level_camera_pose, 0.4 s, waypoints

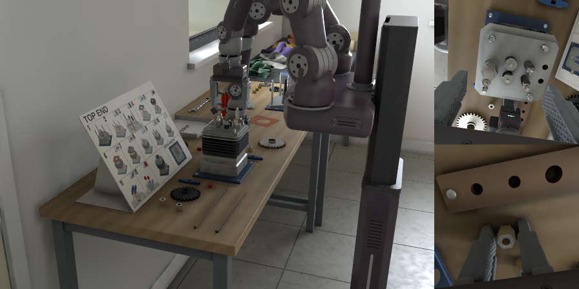R 70 682 1713, 0 100 0, 34 0 94, 29. L 41 462 1538, 0 100 -1, -94 1 34, 90. Base. Camera 694, 0 36 93, 100 0 0
R517670678500600500534500594029 L510615634500600499406501534090 B500500500

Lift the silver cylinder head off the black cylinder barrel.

R517660678500600500537500593029 L510627635
